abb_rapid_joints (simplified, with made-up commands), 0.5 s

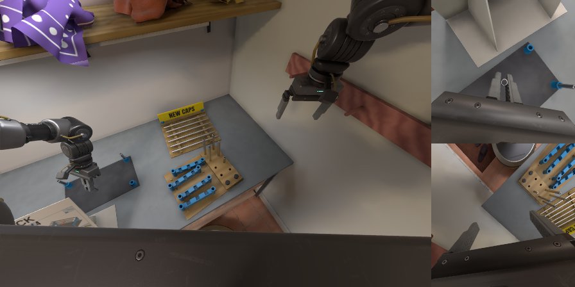R joints 130 34 -119 115 -71 26 167, 495 -254 440, 0 0 -100, 0 100 0, 110. L joints 84 56 -131 79 -74 9 96, 345 579 117, -49 14 -86, 28 96 -1, 11. Torso joints 889. Base. Head 1 54. Camera 144 2 776, 57 1 -82, 2 -100 0
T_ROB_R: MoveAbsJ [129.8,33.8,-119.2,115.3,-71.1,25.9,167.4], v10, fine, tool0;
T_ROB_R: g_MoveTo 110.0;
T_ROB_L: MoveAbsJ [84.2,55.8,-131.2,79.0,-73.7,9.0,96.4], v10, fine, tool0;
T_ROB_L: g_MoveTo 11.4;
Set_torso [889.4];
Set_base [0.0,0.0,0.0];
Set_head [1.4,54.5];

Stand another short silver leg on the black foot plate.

T_ROB_R: MoveAbsJ [129.8,33.9,-119.3,115.2,-71.1,25.9,167.2], v10, fine, tool0;
T_ROB_L: MoveAbsJ [77.0,60.6,-127.5,60.0,-73.4,24.5,100.1], v200, fine, tool0;
T_ROB_L: g_MoveTo 0.3;
